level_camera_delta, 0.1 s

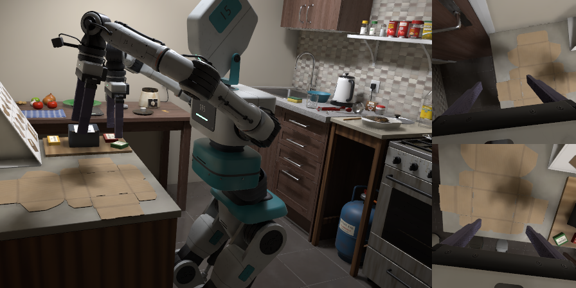R -319 360 1320, 0 100 0, -42 0 91, 128. L -343 271 1033, -15 99 -7, -42 0 91, 128. Base. Camera 1385, 2 28 96, 100 -9 0

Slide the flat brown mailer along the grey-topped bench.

R479511507499500502460 L500527500500499500460 B500500500
